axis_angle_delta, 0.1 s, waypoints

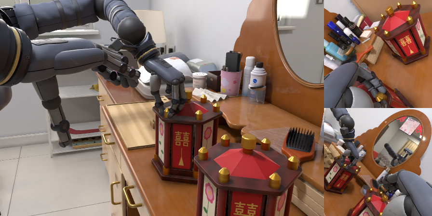R 401 -330 322, 34 37 -86, 58 64 50, 96, tips 15 -12 123, 21 106 124, 4 106 125, -13 107 122, -28 104 102. L 536 2 196, 3 -4 -100, -85 52 -5, 10, tips 15 -34 124, 24 -59 125, 6 -59 125, -10 -42 56, -22 -41 51. Base. Camera 464 -749 462, 7 94 -32, 100 -7 1

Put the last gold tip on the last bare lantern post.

right position: 0.1 0.1 0.0; thumb: 0.0 0.0 0.0
left position: 0.0 0.0 0.1; gripper: 0.9; thumb: 0.0 0.1 0.0; index: 0.0 -0.1 0.0; middle: 0.0 -0.1 0.0; ring: 0.0 0.1 0.0; little: 0.1 0.0 0.1
base: 0.0 0.0 0.0
